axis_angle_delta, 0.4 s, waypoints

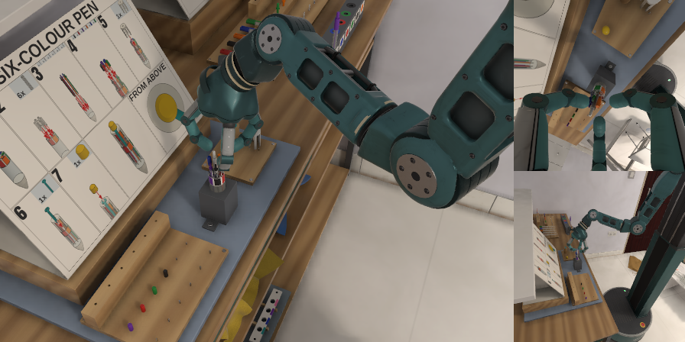R 482 -99 148, 8 16 -98, -99 -6 -9, 34, tips 0 -25 137, 22 13 137, -22 13 137. Base. Camera 146 419 760, 32 -61 -73, -89 -46 0

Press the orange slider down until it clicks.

position: 0.7 1.6 0.4; rotation: -0.85 0.42 0.32 6.7; thumb: 0.0 0.1 0.0; index: 0.0 0.0 0.0; middle: 0.0 0.1 0.0
base: 0.0 0.0 0.1
